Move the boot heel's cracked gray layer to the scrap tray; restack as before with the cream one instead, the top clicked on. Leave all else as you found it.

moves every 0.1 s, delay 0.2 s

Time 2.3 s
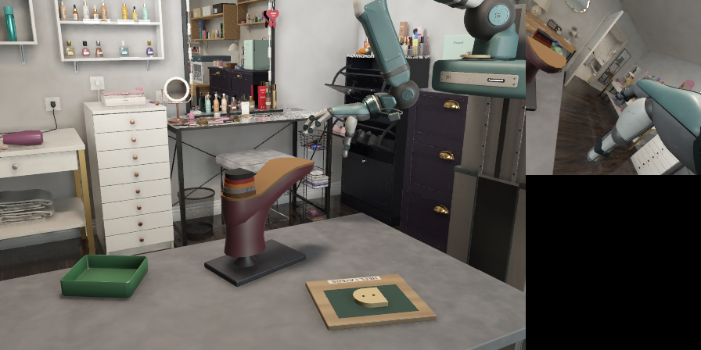C515 R541563560452588499412452507096t515488623i521606624m504606625e563447563

hold
B500500497
B499500491
B497500481
B495500471
B494500461
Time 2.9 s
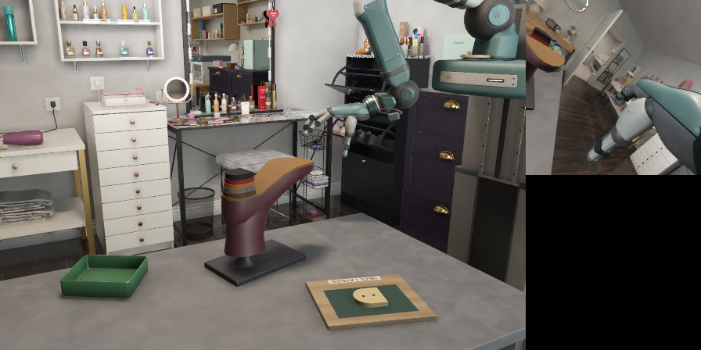C515 R541563562452588500413452509096t515488623i521606624m504606625e563447565

R500500501 B493500452
B493500444
R500500501 B491501437
B490501431
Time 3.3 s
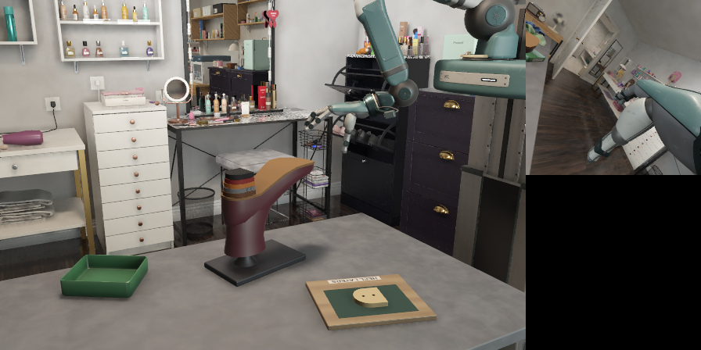C515 R544563578452588506415452520096t515488623i521606624m504606625e566447578

B489501426
B489501422
R500500500500500500500 B488501418
B488501416
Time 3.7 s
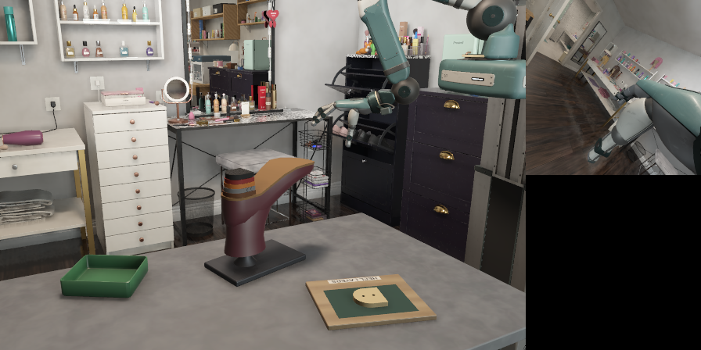C515 R552563603455588516421452538096t515488623i521606624m504606625e574447598

B488501414
B488501414
B488501415
B488501418
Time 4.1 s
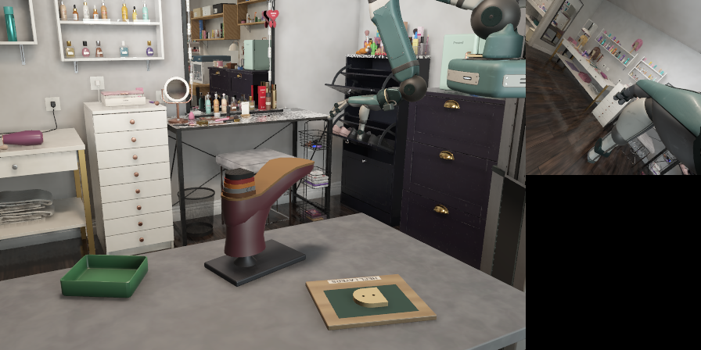C515 R571563631461588528434452558096t515488623i521606624m504606625e588447618

B489501422
B489501427
B490501433
B491501439
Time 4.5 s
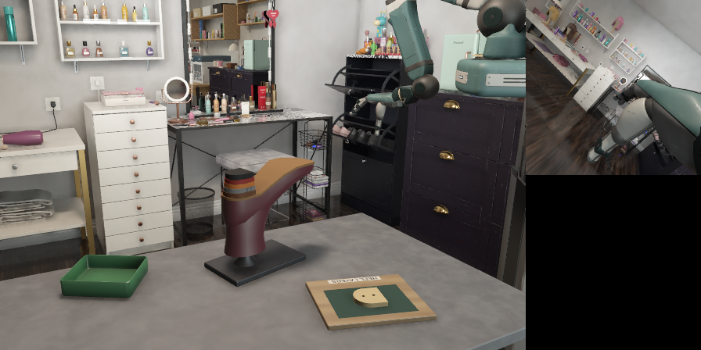C515 R588563647467588535447452570096t515488623i521606624m504606625e605447633

B493501446
B494501454
B495501463
B496500473
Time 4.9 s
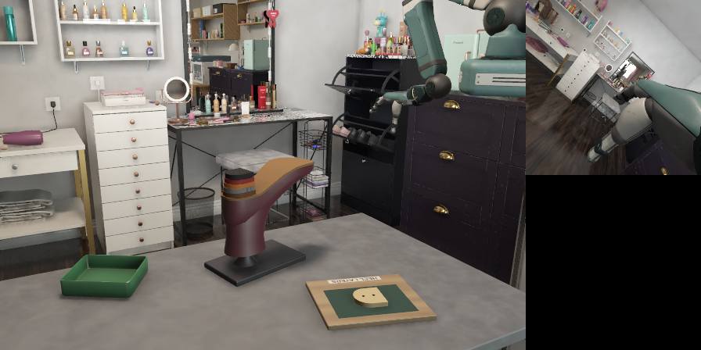C515 R605563658473588540458452577096t515488623i521606624m504606625e619447641

B497500483
R499500499 B499500491
B507500491
R499500500 B520500481
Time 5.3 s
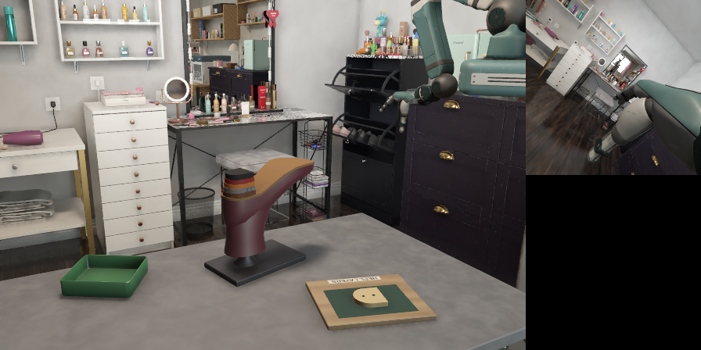C515 R611563661475588541463452580096t515488623i521606624m504606625e625447644

B535499464
B547498448
R499501502 B557497439
R501500501 B562497436
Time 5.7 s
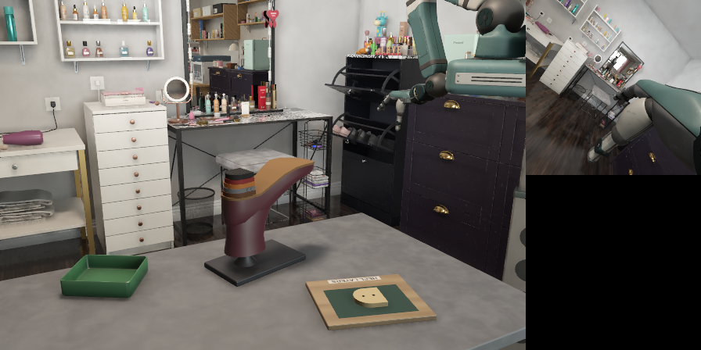C515 R608563675480588544471452583096t515488623i521606624m504606625e621447654

B563496435
B559497438
B551497447
B539498459
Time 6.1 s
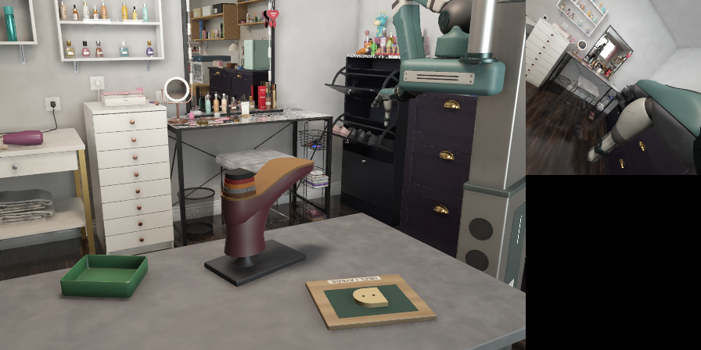C515 R607563700488588546487452587096t515488623i521606624m504606625e617446677

B525499473
R501499498 B511499490
R500499498
hold
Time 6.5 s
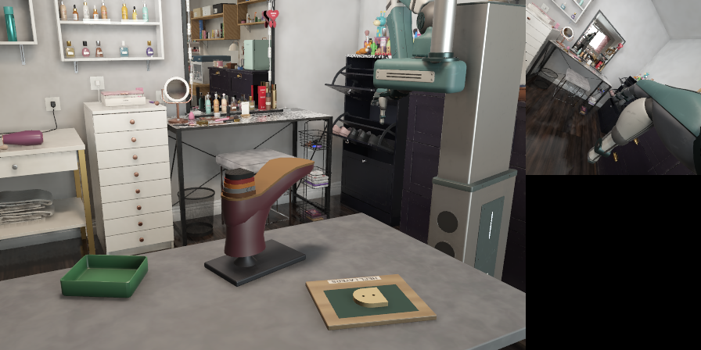C515 R609563709491588547493452588096t515488623i521606624m504606625e616446687

hold
hold
R491500500499497500500t500506501i500494501m500493500 B500500500
R482498498499494500500t500512501i500488501m500488500
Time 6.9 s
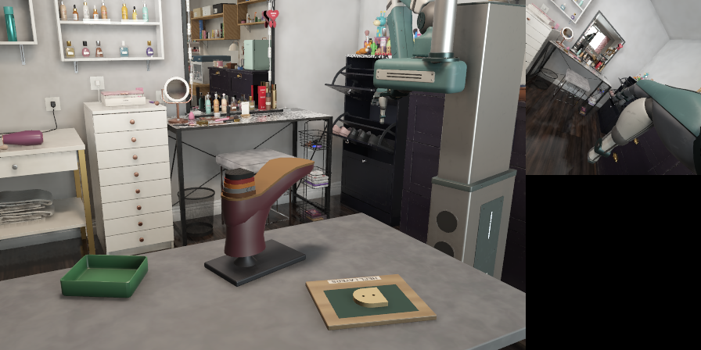C515 R609563708491588547492452588096t515488623i521605624m504606625e616447687

R468497496498491499500t500512501i500486501m500488500
R461497495497488499500t500509500i500493500m500494500
R471497496t500512501i500494501m500496500
Rt500504500i500498500m500495500
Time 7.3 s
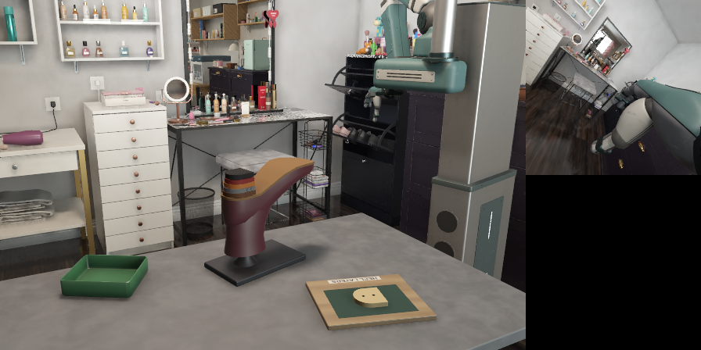C515 R598562707487589543481455587077t515501624i521592626m504594625e608443684

R498499499500499500500t500513500i500492500m500495500
Rt500498499i500500499m500497500
R499500500
hold
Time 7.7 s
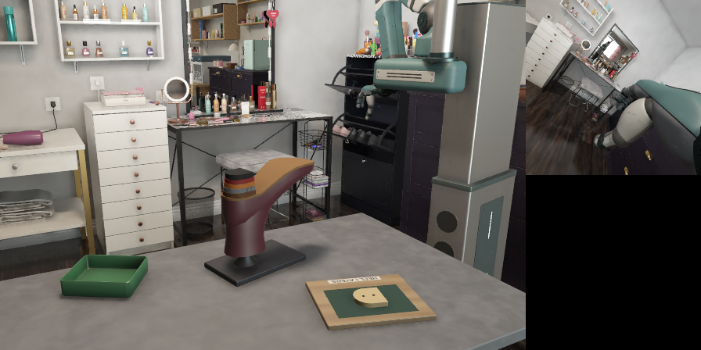C515 R595561706485589543479455587062t515511625i521586626m504589625e605442682

R499500500t500497500
R493500498500498500500
R483499496499495500500
R469498493498491499500
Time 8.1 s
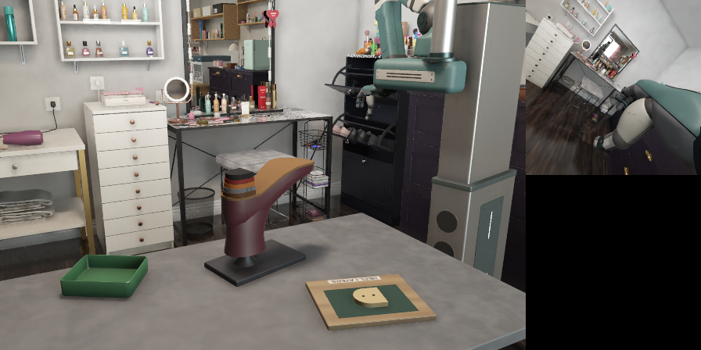C515 R594561706485589542478455587070t515505624i521589625m504589625e605442682

R459498490498488499500
R452498485498486499500
R448498482497484499500
R447497479497484498500
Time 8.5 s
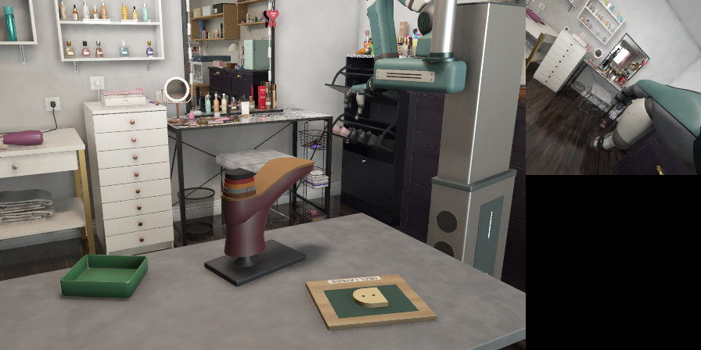C515 R578561702480591537464458583070t515505624i521589625m504589625e595439676

R448497476498484498500
R449497473498484499500
R450498471497485499500
R452498469497485498500
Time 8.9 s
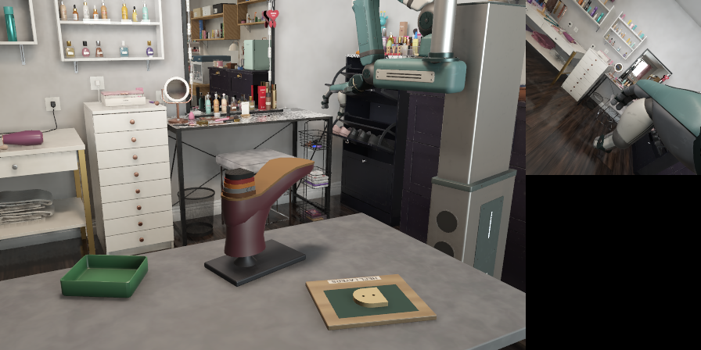C515 R555560691475593528443462573070t515505624i521589625m504589625e583435666

R453498466498485498500
R454498464498485498500
R455498462498485498500
R457498460498485498500
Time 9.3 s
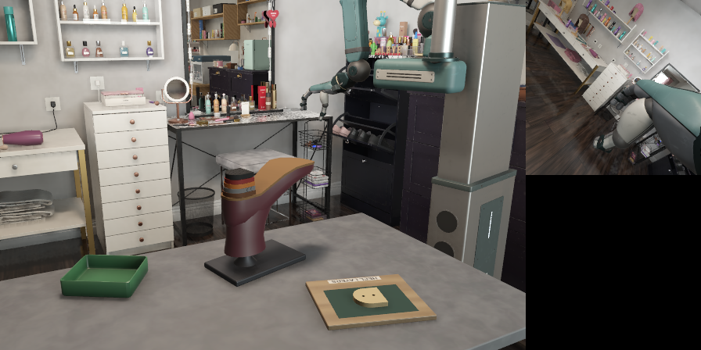C515 R536559677473594520427466560070t515505624i521589625m504589625e574431654

R459498459499485498500
R461498457499486498500
R463498456498486498500
R464498454498486498500
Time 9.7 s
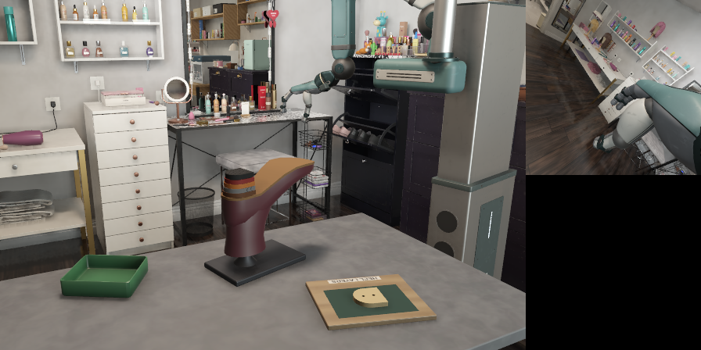C515 R522559663473595514417469546070t515505624i521589625m504589625e568429642

R466498453499486498500
R468498451499486497500
R469497450499487497500
R471497449499487498500
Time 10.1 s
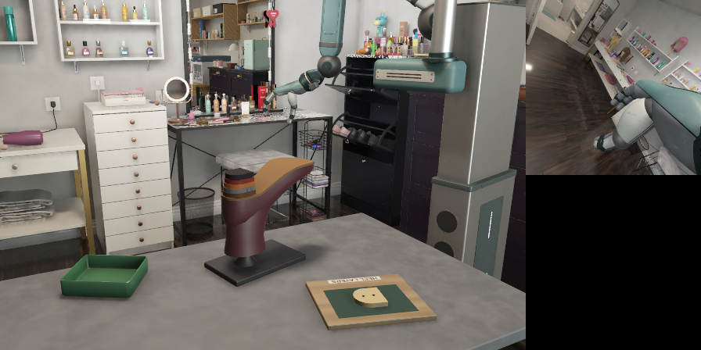C515 R508558644475596507408474529070t515505624i521589625m504589625e564428630

R473498448499488498500
R475498447499488498500
R477497446499488497500
R479497446500488497500
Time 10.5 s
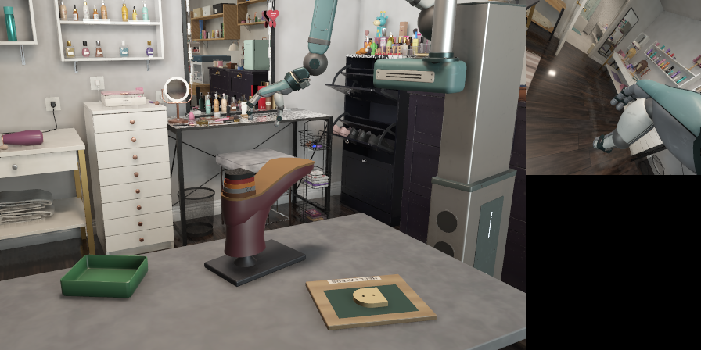C515 R497557623477597502403477513070t515505624i521589625m504589625e562428619

R480497445500488498500
R482497444500488498500
R484497444500489498500
R486497443500489498500
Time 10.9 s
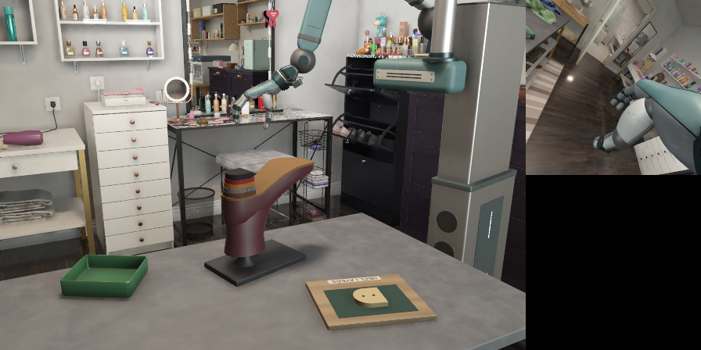C515 R489556601481598499402481496070t515505624i521589625m504589625e561429608

R487497443500489498500
R489497443500489498500
R491497443500490497500
R492496442500490497500
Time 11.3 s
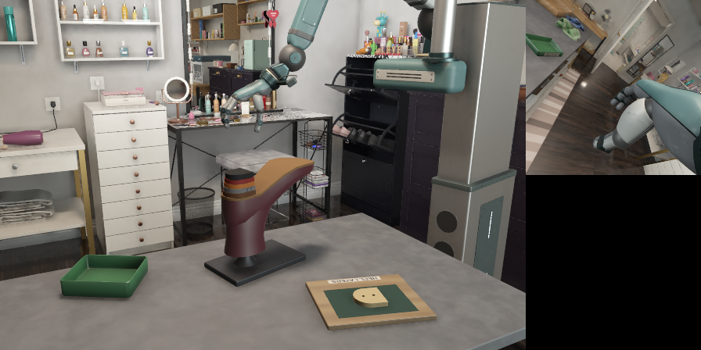C515 R483555578485599497403484480070t515505624i521589625m504589625e560431598

R494496442500490498500
R496497442500490498500
R497496442501490498500
R498496442501490498500
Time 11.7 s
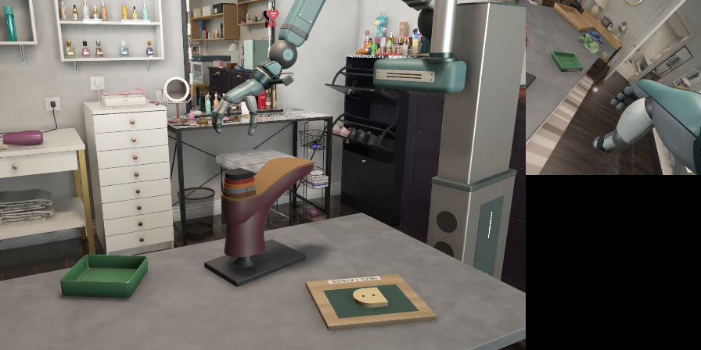C515 R480554552490599496407489465070t515505624i521589625m504589625e561434588

R500497442501491498500
R502497442500491498500
R503497442500491498500
R505497442501491498500
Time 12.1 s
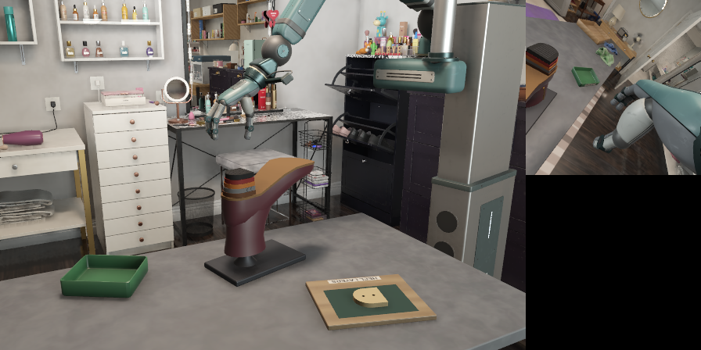C515 R480552529493600497412492453070t515505624i521589625m504589625e562438578

R506497442501491498500
R507498443501492498500
R509499444501492498500
R510499447501493499500
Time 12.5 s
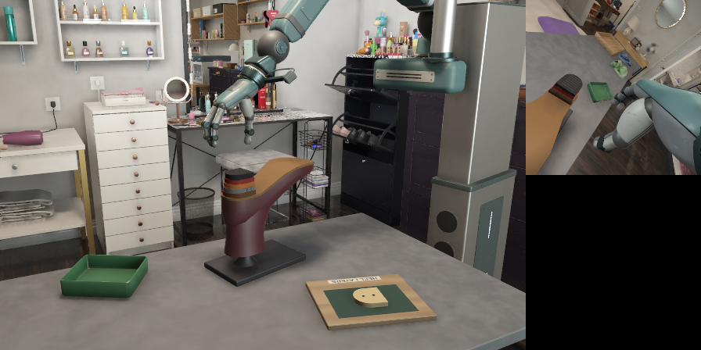C515 R482552508497600498418496443070t515505624i521589625m504589625e563446568

R510499453501493499500
R508499464500495499500
R506500476500497499500
R503500488
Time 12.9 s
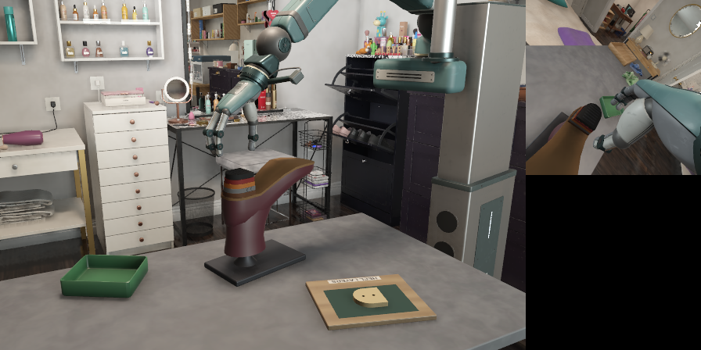C515 R486551489499600500423499436070t515505624i521589625m504589625e564454560

hold
hold
hold
R501505498t500505500i500494500m500495500
R501512497
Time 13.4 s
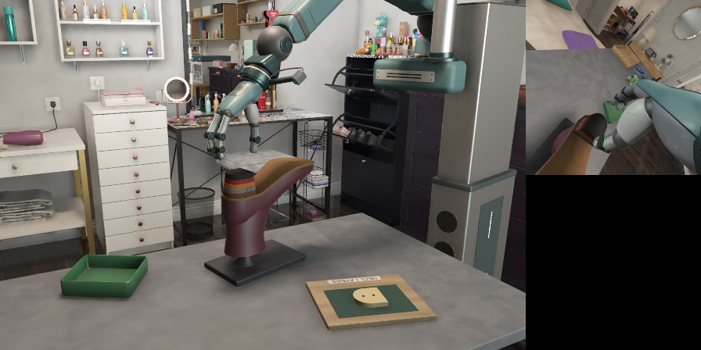C515 R487552486500600499424499435070t515505624i521589625m504589625e565456559

R501520497500499500500t500502500i500499500m500499500
R500523499t500509500i500495500m500497500
R501520500t500501500i500499500m500499500
R501515501t500507500i500494500m500497500
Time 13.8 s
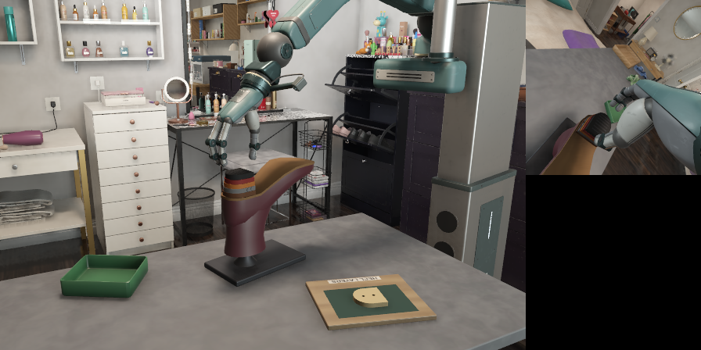C515 R487557485500600500425499434062t515508624i521585625m504586625e564461557

R500507500t500497500i500501500m500499500
Rt500498500
Rm500501500
hold
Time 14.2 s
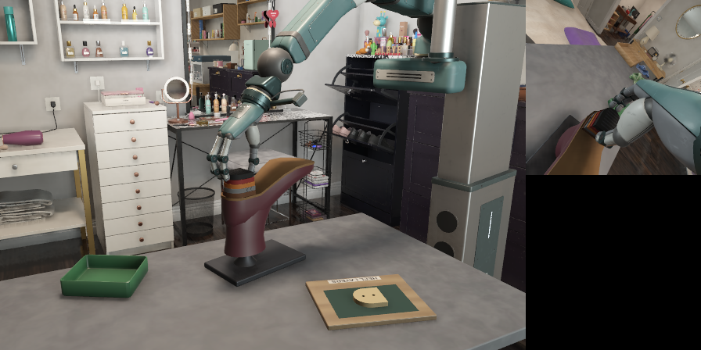C515 R487563485499600500425499434056t515511624i521582625m504583625e563464557

Rt500499500
hold
Rt500505500i500495500m500495500
hold
Rt500505500i500495500m500495500
Rt500504500i500495500m500495500
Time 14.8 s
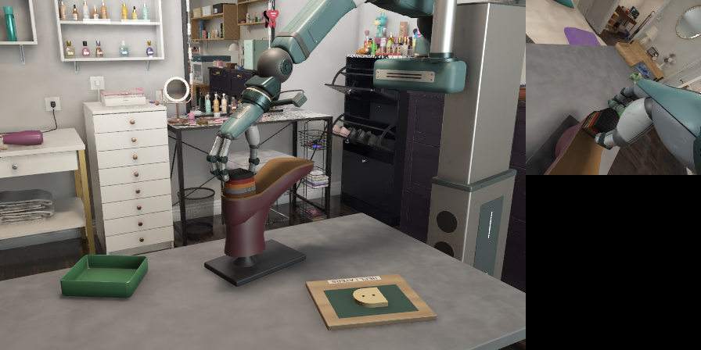C515 R487563485499600500425499434052t515513624i521580625m504581625e563464557

Rt500499500i500495500m500495500
Ri500495500m500495500
Rt500506500i500498500m500499500
Rt501519497i500492498m500496498
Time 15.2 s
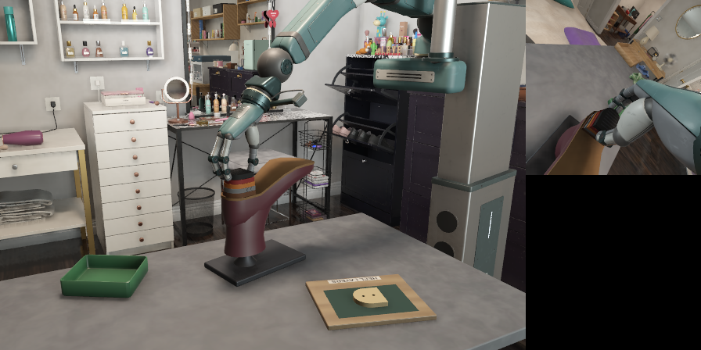C515 R487563485499600499425499434048t515513624i521575625m504576626e563464557

Rt502530493i499485496m500492497
Rt503531492i499482496m500490497
R500498500t503531492i499480496m500488497
R499495500
R499493500
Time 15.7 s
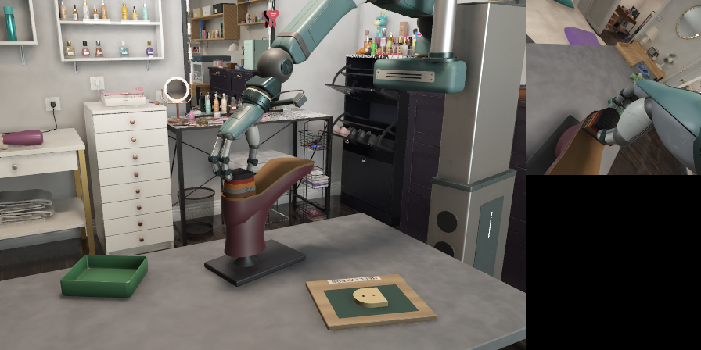C515 R487563485499600500425499434043t515517624i521575625m504576625e563463557

R500491500
R500488500
R500488501
R500494501500500500500
